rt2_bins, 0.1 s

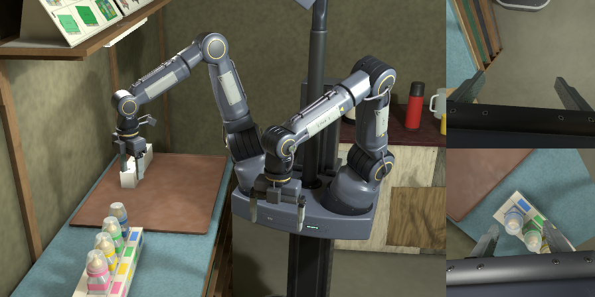R 331 -483 281, 0 0 -100, 35 94 0, 68. L 445 15 279, 0 0 -100, 0 100 0, 110. Base. Camera 1516 304 988, -84 -34 -41, -37 93 -1

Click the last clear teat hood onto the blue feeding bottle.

1 128 128 128 128 128 128 96 128 128 128 128 128 128 0 128 128 128
